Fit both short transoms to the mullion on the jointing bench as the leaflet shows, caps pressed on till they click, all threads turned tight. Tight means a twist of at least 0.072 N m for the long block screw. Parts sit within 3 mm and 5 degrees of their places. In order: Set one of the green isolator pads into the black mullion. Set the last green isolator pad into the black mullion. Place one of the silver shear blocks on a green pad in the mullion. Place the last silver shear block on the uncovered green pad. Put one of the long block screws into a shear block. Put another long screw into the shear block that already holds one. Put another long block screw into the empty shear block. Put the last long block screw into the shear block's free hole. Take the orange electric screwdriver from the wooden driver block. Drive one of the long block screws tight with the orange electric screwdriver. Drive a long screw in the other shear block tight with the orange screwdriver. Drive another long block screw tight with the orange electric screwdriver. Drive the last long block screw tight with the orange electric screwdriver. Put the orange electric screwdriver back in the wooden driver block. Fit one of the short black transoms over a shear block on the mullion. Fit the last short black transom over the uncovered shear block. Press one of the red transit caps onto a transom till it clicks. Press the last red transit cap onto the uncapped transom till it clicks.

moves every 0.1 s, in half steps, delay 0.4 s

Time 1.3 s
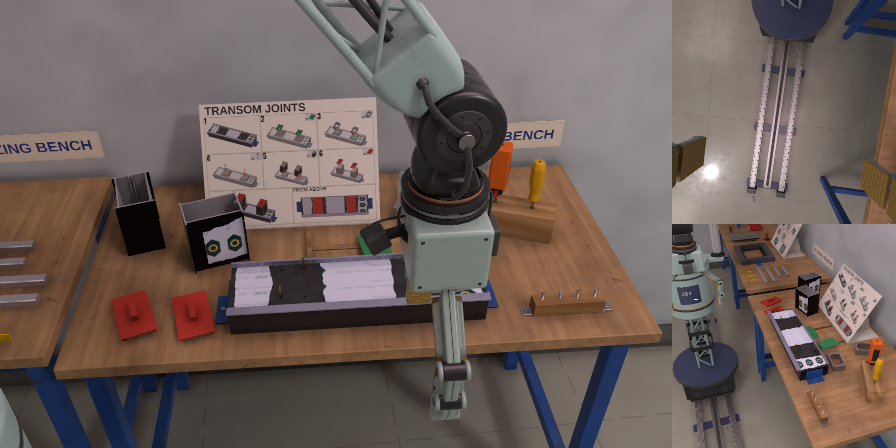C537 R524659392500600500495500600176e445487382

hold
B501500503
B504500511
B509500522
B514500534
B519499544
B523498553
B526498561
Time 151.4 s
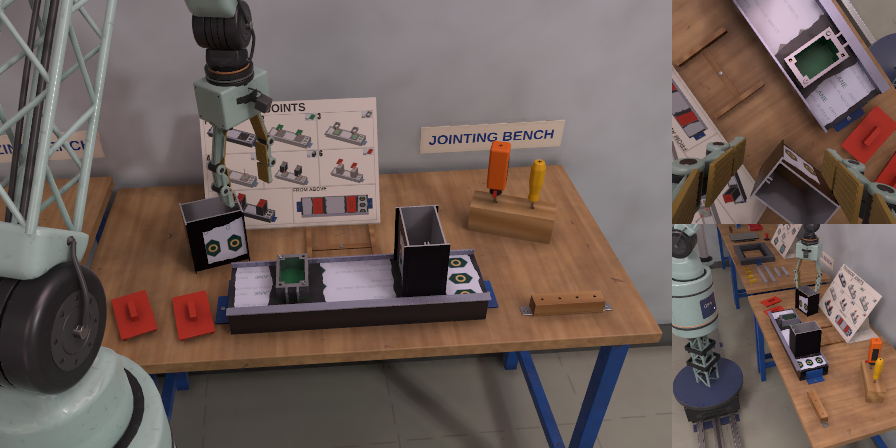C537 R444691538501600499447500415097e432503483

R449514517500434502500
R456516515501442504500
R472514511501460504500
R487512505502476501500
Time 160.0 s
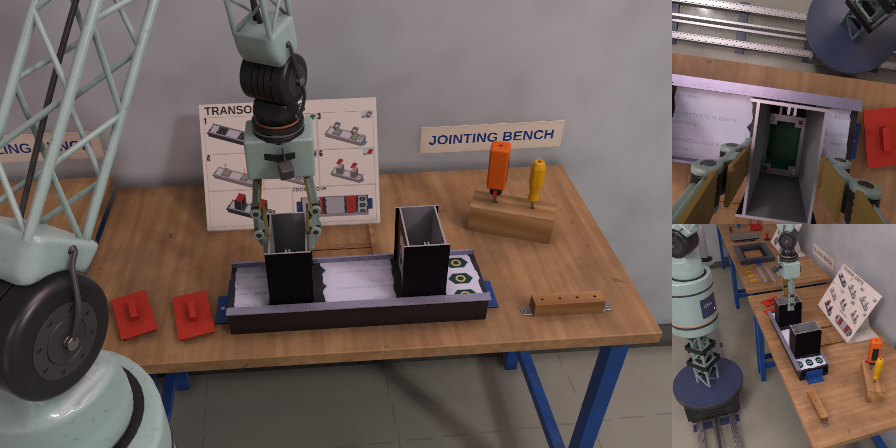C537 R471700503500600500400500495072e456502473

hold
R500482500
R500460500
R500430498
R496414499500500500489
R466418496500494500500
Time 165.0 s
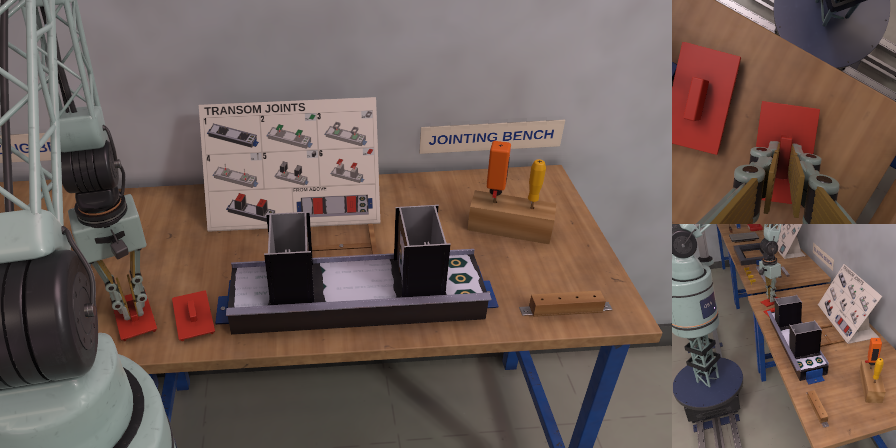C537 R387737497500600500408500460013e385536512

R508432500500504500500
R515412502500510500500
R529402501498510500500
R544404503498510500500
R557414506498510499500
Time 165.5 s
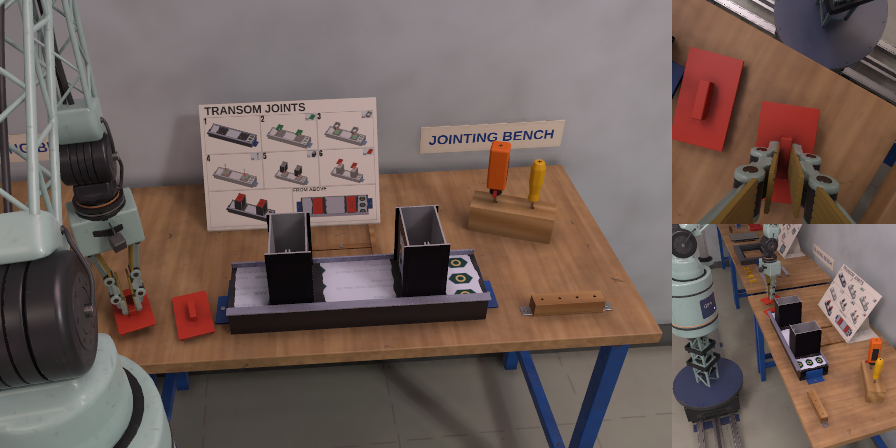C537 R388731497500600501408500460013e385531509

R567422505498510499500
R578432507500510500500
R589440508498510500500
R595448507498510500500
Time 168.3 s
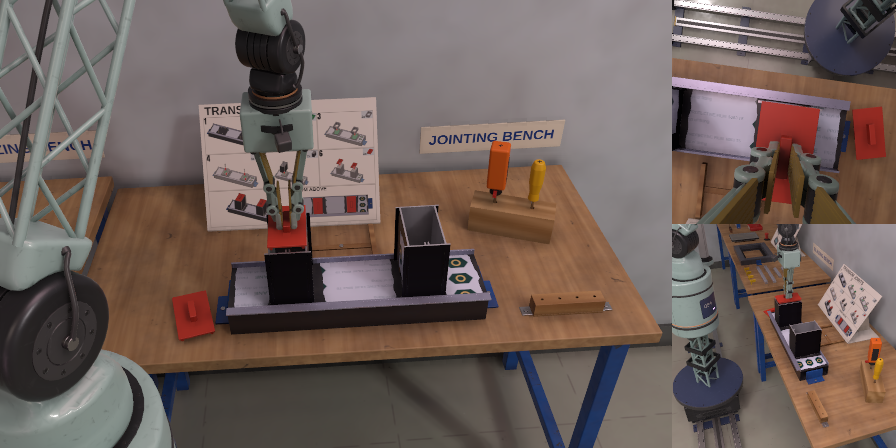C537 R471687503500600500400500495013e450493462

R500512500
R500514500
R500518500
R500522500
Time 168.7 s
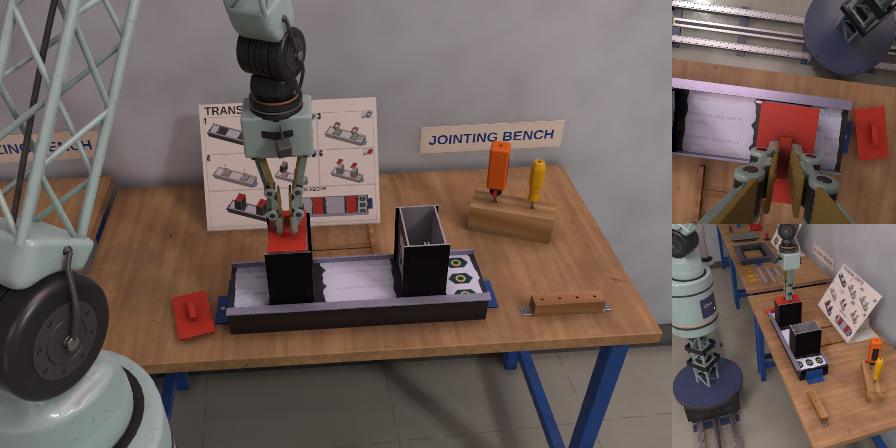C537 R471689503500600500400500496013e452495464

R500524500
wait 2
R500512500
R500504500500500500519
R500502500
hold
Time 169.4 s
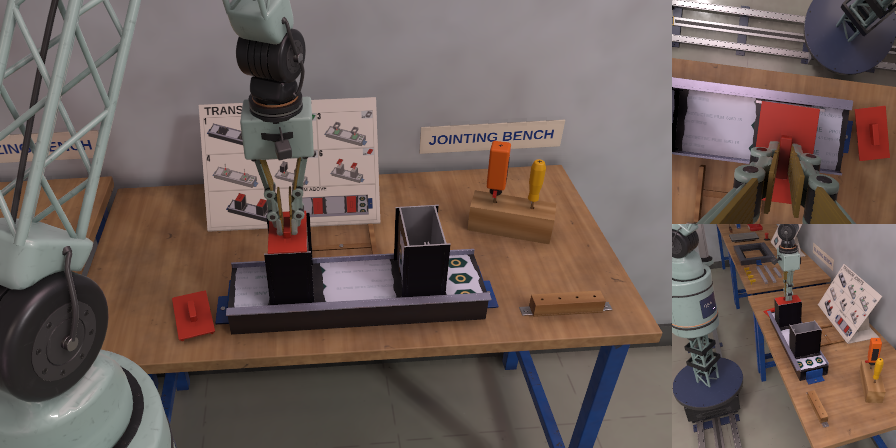C537 R471690503500600500400500496013e452495465

hold
hold
hold
R500484500
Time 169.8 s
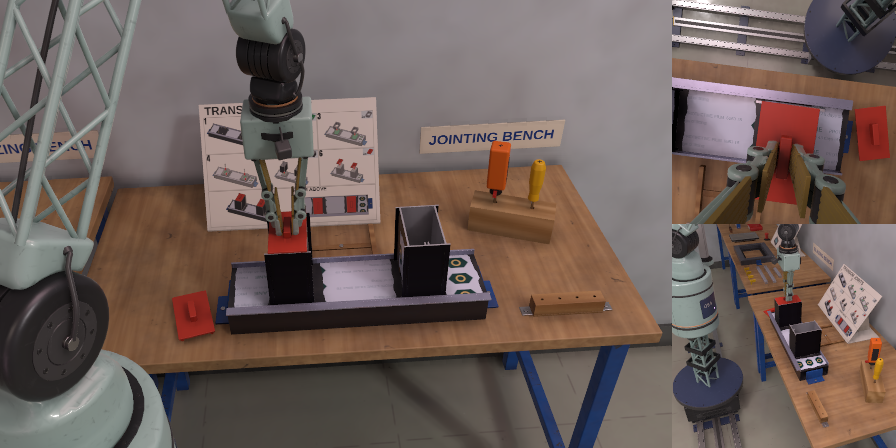C537 R471689503500600500400500496029e452495464

R496466499500498500500
R470450495500496500500
R443450494500492500540
R417476490500490500540
R404508488498490500540
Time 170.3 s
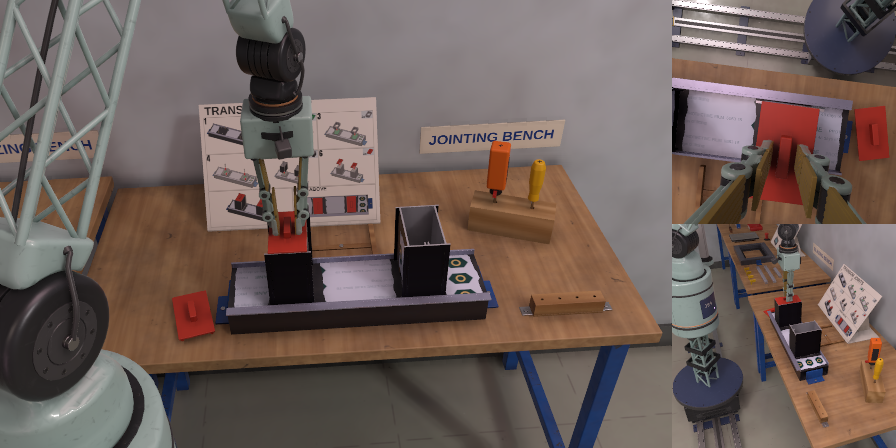C537 R471687503500600500400500496032e450493461

R400534489499490502540
R401542486499490502538
R405550485501490504500
R410560488499490504500
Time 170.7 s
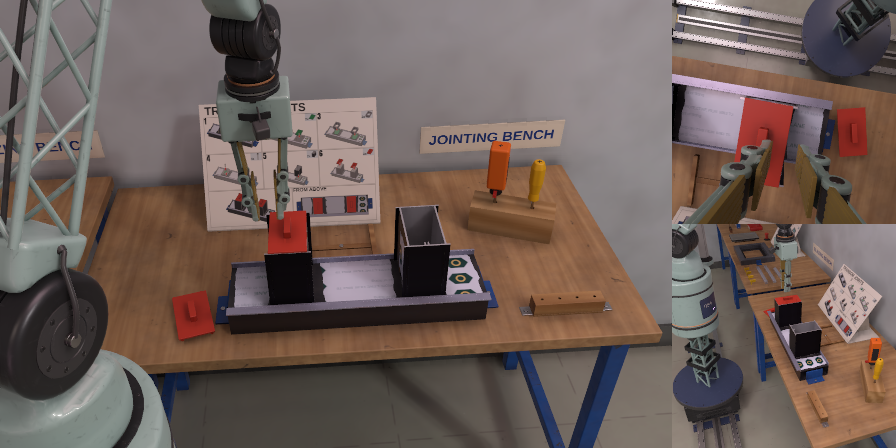C537 R457680501501600501400501490036e438487458

R420570487499490504500
R429580489499490504500
R444590492500490502500
R457596494500492502500
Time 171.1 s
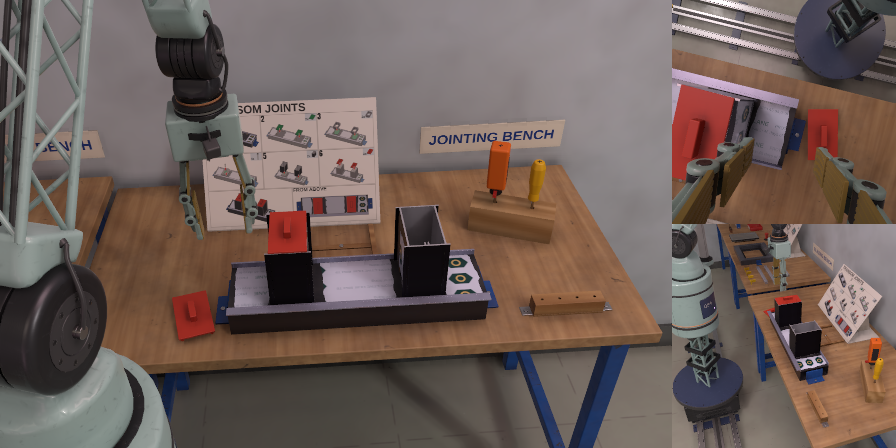C537 R439688499502600500401502484080e429490465

R472590497500492500500
R484578500500494500500
R493556498500496502500
R498536499500496502500
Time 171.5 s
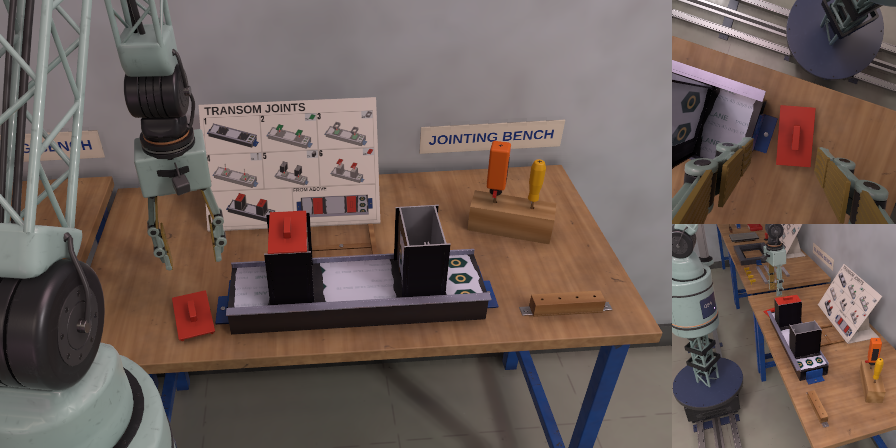C537 R423705496500600500403500476080e422503484

R500516498
hold
hold
hold
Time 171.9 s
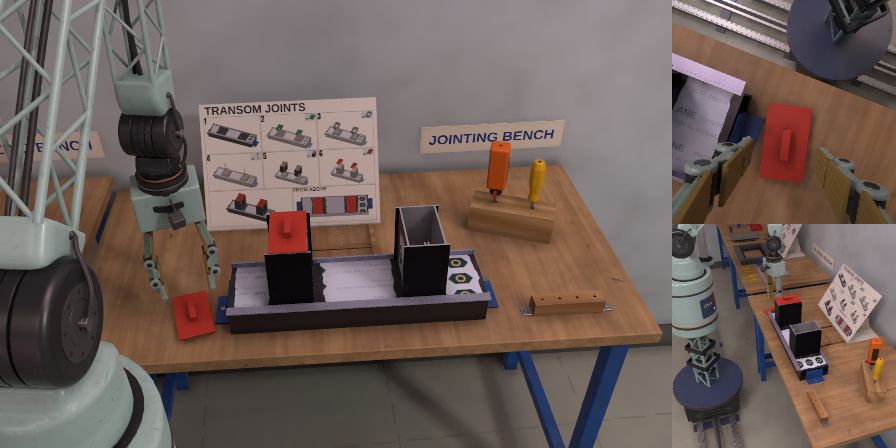C537 R419722496501600499404500471080e419520502

R498516500500500500460
R496534501500500500460
R496554501500500500460
R498558500500500500460
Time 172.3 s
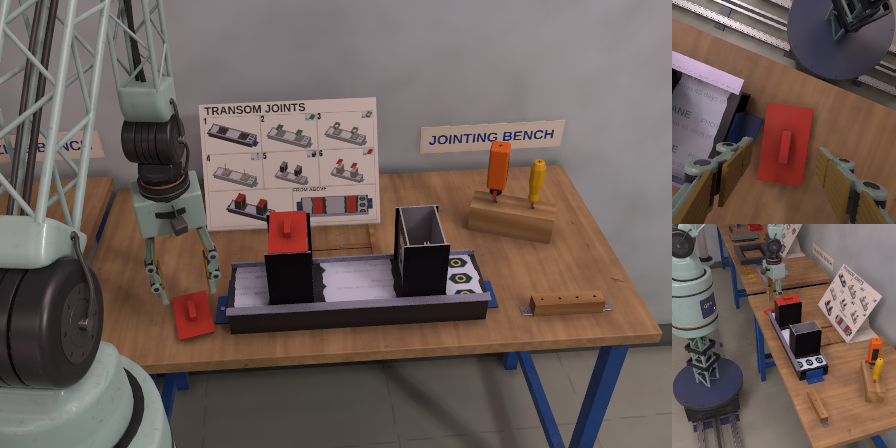C537 R419723496500600500404500470080e419521502

R500546498502500501467
R500528498
R500512498
hold
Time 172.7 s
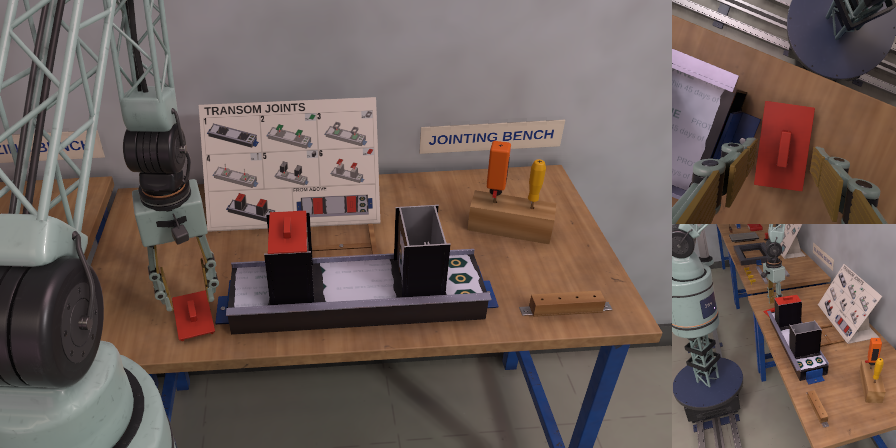C537 R418732496500600499404500471056e419532511

R500502500
R500502500500500500470
hold
hold
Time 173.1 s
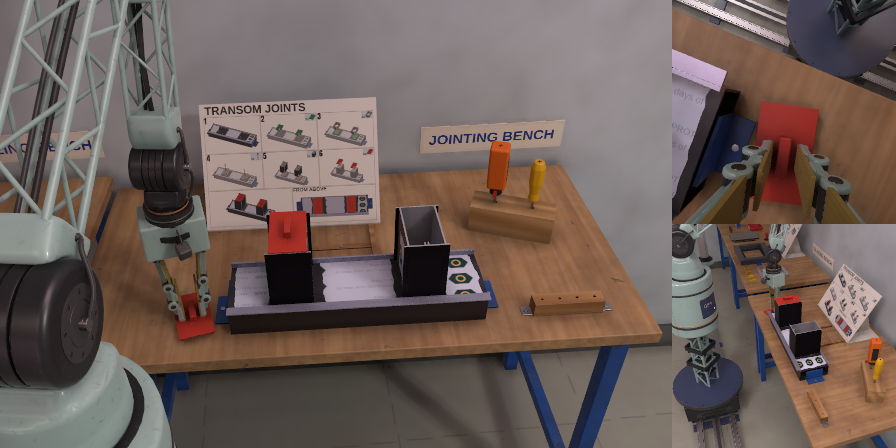C537 R418737496500600500404500471030e420536514

hold
hold
hold
R502482500
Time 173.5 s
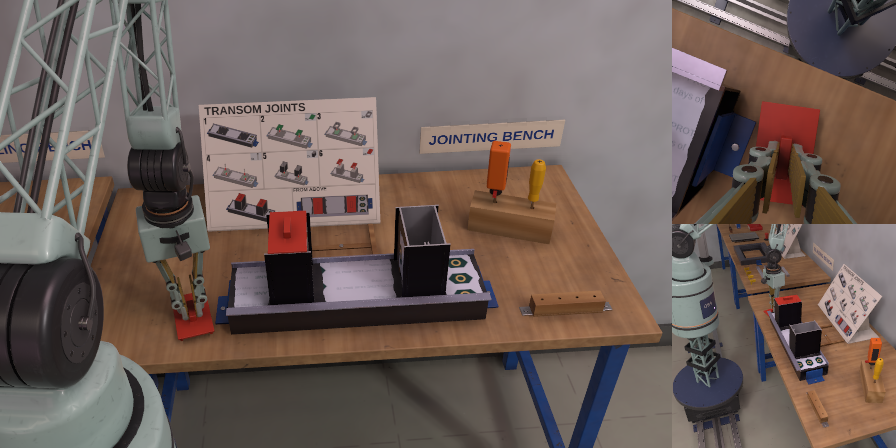C537 R418737496500600500404500471014e420536514

R500458500
R500426500
R500406502
R504396501498502500500
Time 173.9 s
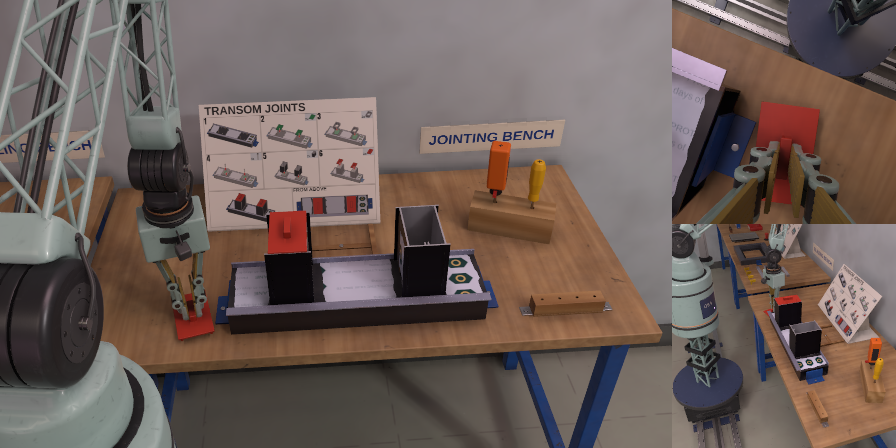C537 R418737496500600500404500471013e420536514

R508396500498506500500
R516398500498506500500
R523398502498506500500
R534400504
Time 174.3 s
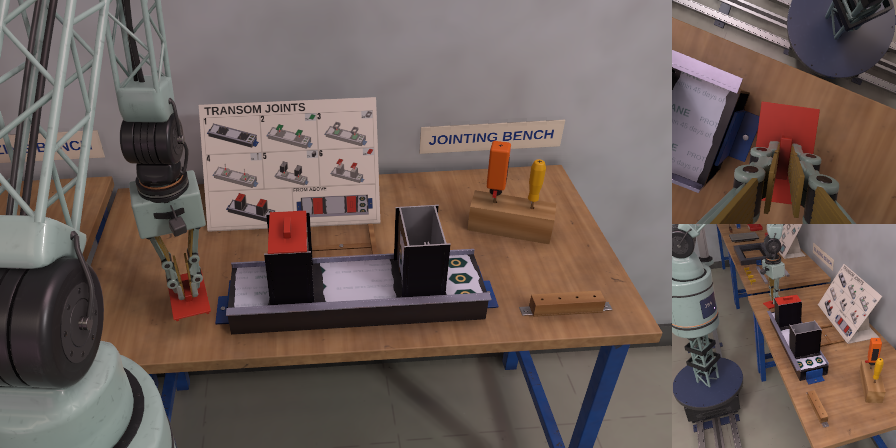C537 R419720496500600501404500471013e419521502

R545402505498504500500
R562414507500506498500
R578428507500506498500
R593448509498506499500
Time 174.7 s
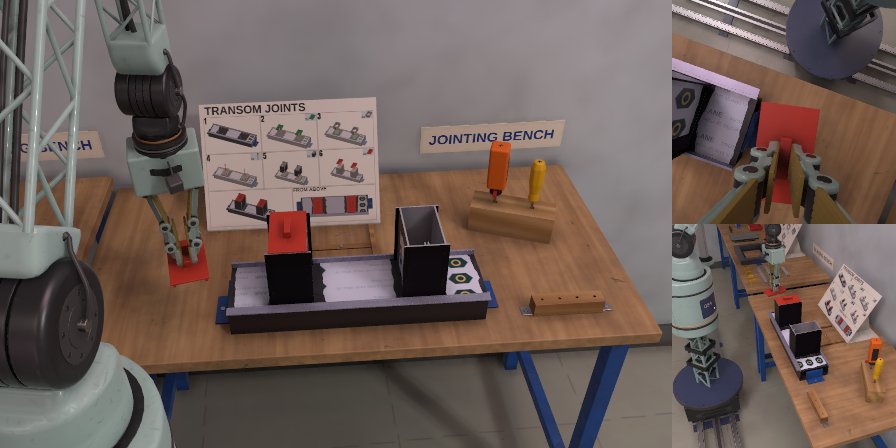C537 R422698496500600501403500475013e420499479

R603464509498506499500
R610480511499506496500
R612488508499506494500
R614494508499506494500
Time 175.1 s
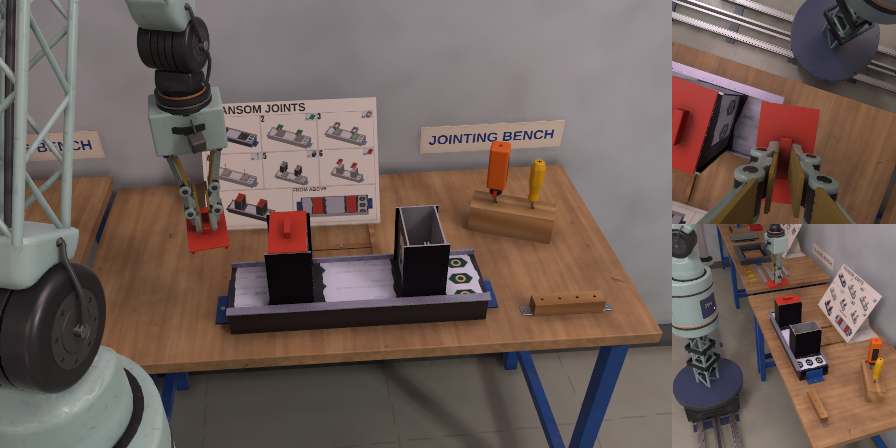C537 R439679497498600500402498479013e429485456

R612496508
R612494508500504494500
R614494508500506494500
R614496508499506496500
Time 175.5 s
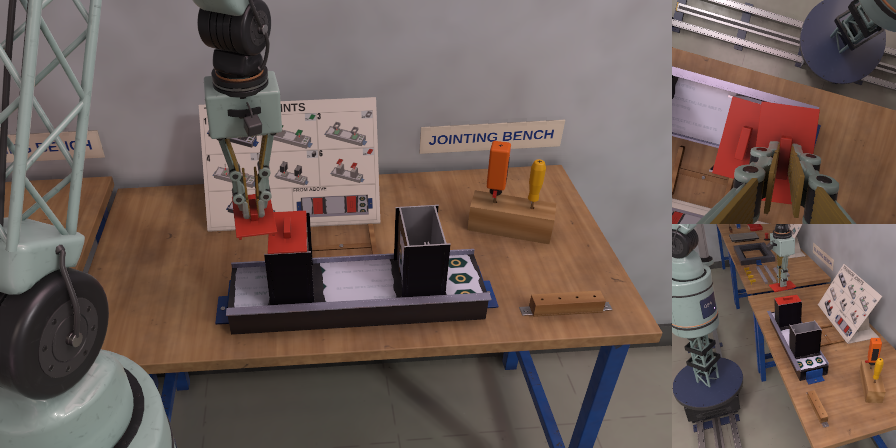C537 R462676499498600500401498483013e442485452

R614496510499506496500
R612494510
R612496508500504494500
R614498510500506494500
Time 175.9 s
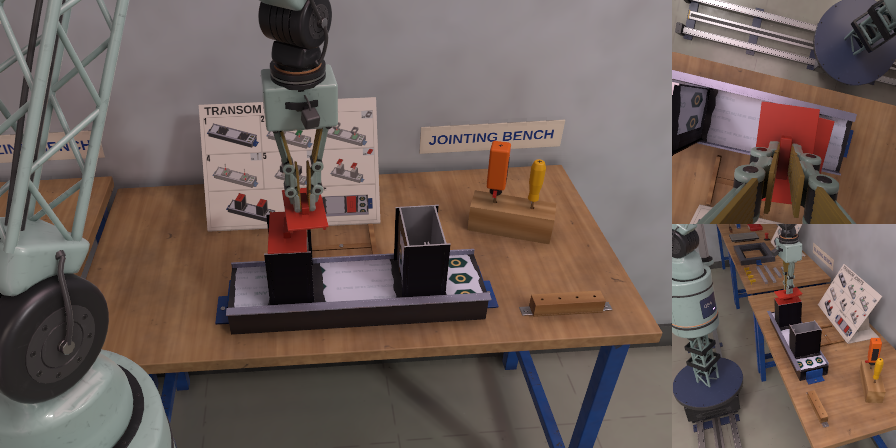C537 R483674501498600500401498486013e452487451

R614502510501506496500
R612510508501506496500
R607522508501506496500
R589540508
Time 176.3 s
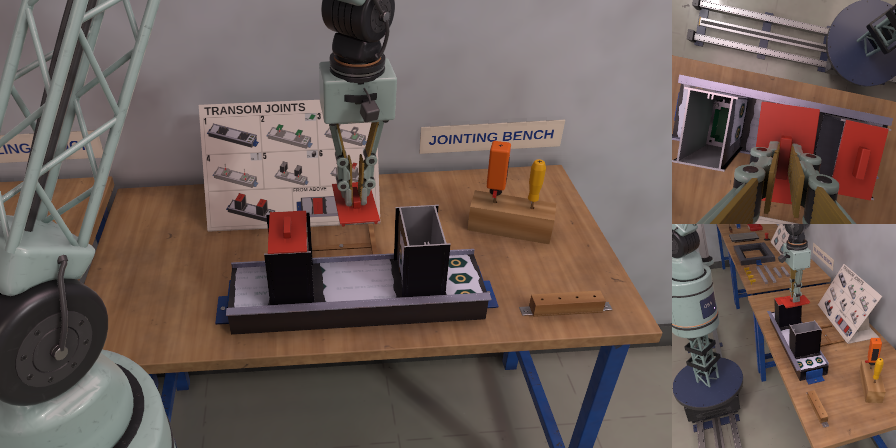C537 R507673503498600500401498489013e464491450

R564556506499504494500
R536554503500504494500
R513538501
R502520500
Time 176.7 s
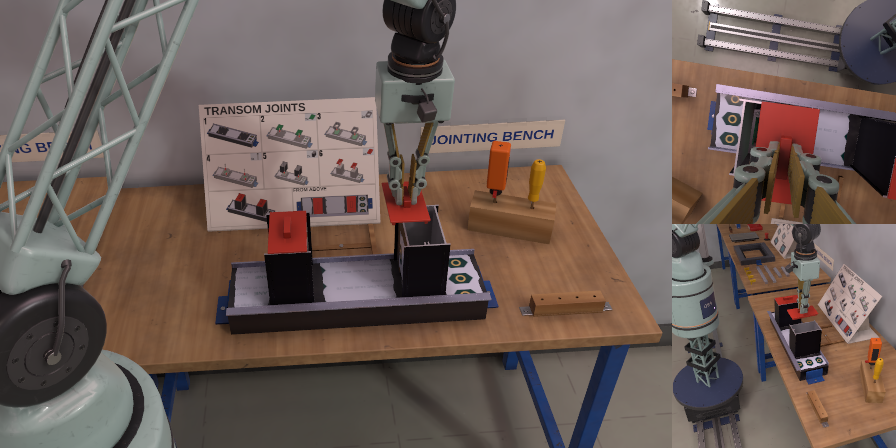C537 R531677505497600500400497493013e481501452

hold
hold
hold
R500506502
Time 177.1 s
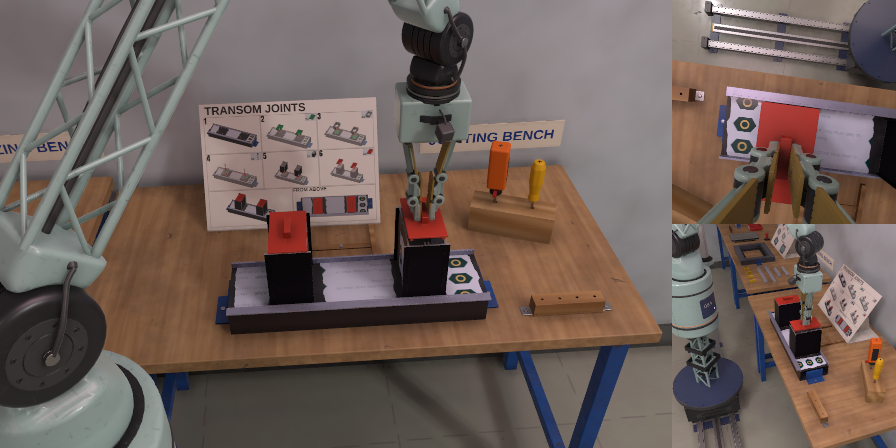C537 R536685505499600500400499495013e486506456

R500512502
R500514502
R500512500
R500512500
R500514500
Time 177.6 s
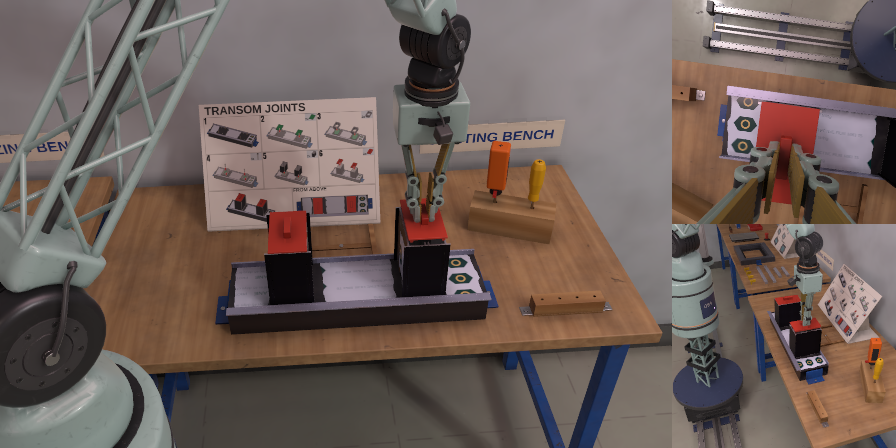C537 R536686506500600500400500495013e487507457

R500514500
R500514500
R500518500
R500522500
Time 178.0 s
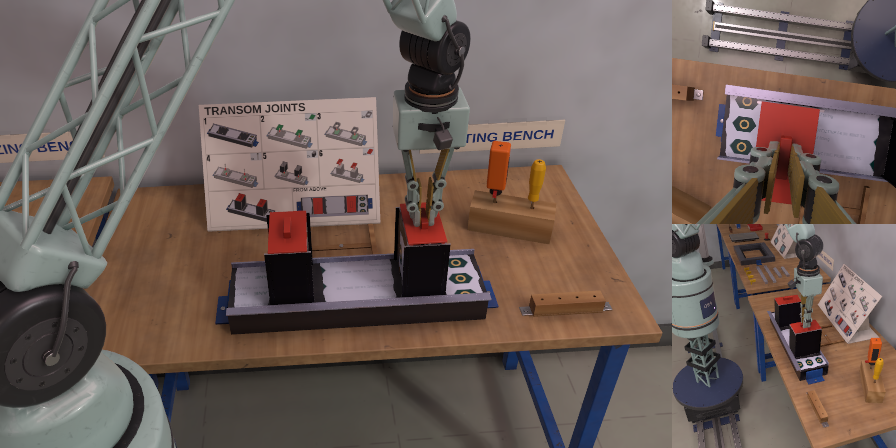C537 R536689506500600500400500495013e488508458

R500524500
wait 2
R500512500
R500504500500500500519
R500502500
hold
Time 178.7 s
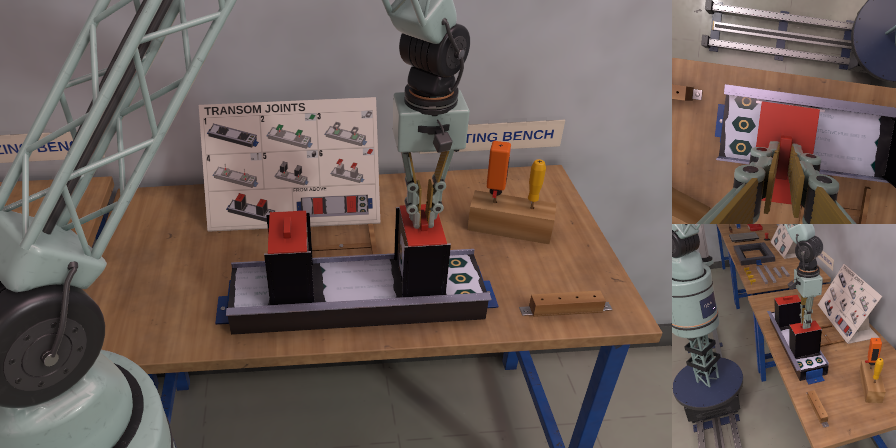C537 R536690506500600500400500495013e488509458

hold
hold
hold
R500502500
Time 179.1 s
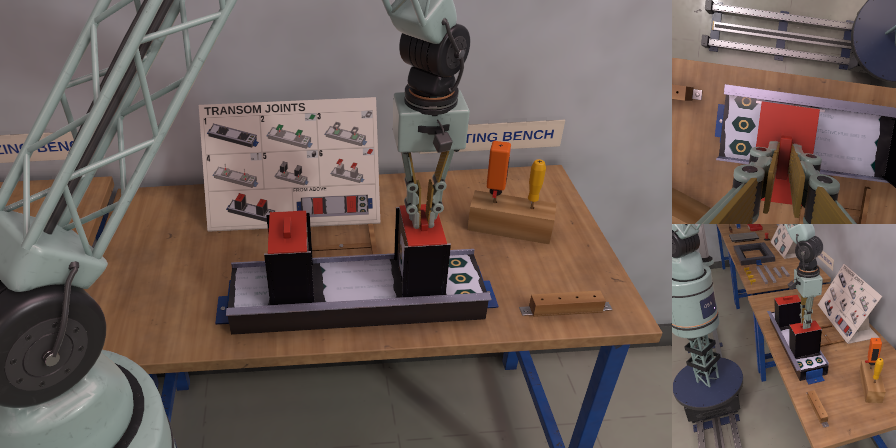C537 R536689506500600500400500495024e488508458

R500490500
R500476500500500500507
R500452498
R500434500500500500514
R500424500
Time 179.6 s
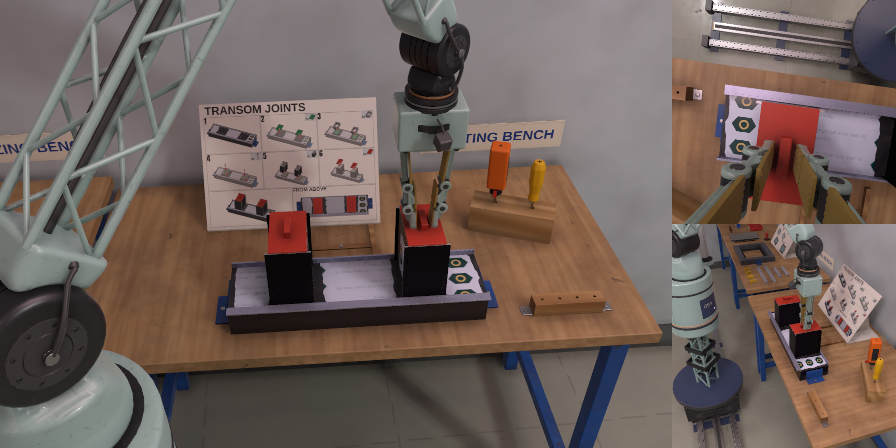C537 R536689506500600500400500495032e488508458

R500428500498500500507
R500436500
R500444500499500502507
R500460500
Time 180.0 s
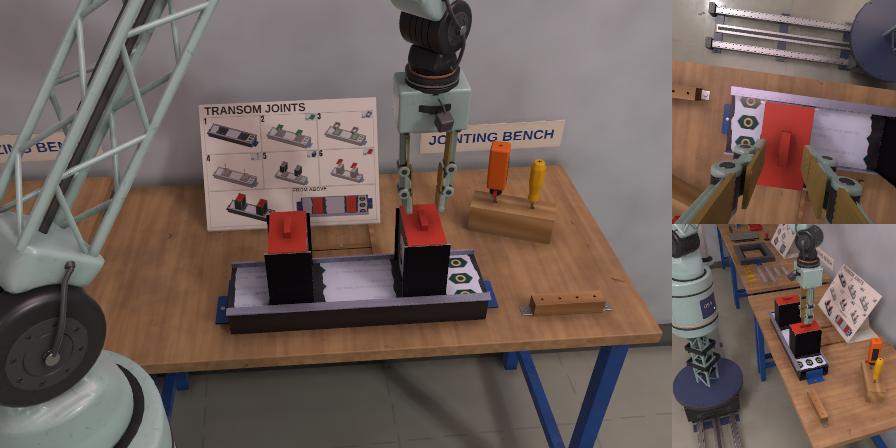C537 R536676506501600501400501495046e482501452

R502476500
R500490500
hold
hold
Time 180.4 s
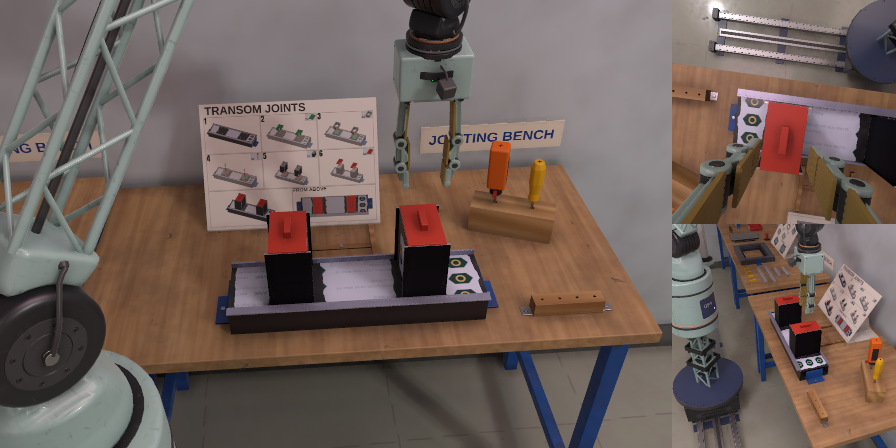C537 R536664506500600500400500495061e478496448

hold
hold
hold
hold
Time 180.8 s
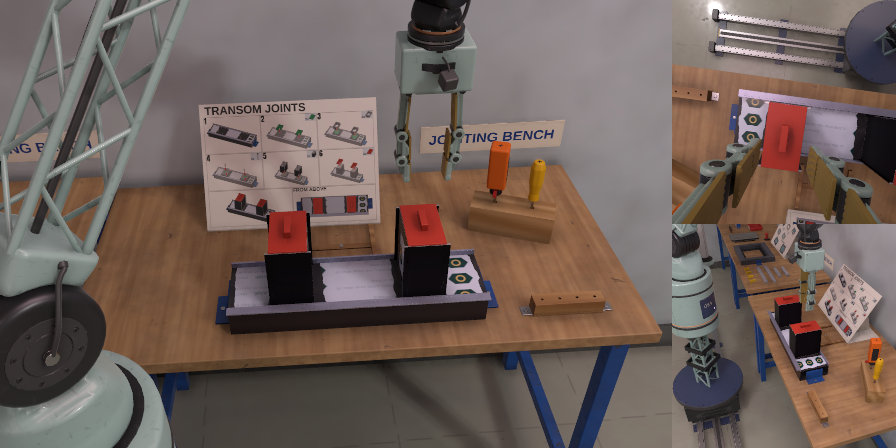C537 R536662506500600500400500495061e476495446

hold
hold
hold
hold
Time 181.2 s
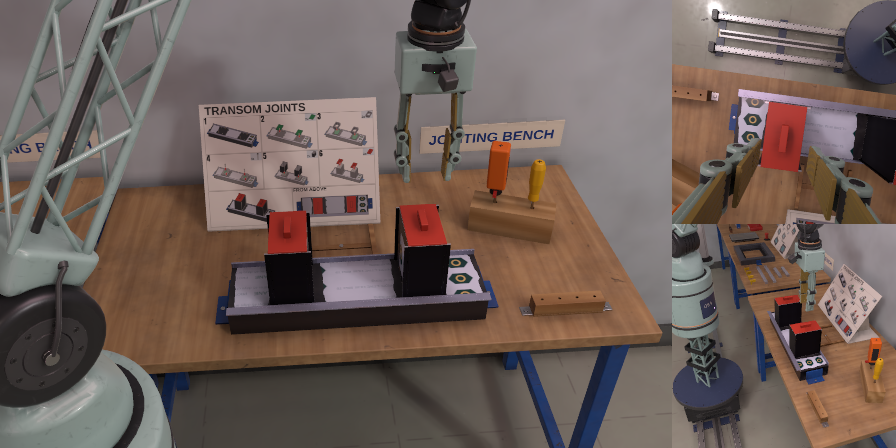C537 R536662506500600500400500495061e477495446

hold
hold
hold
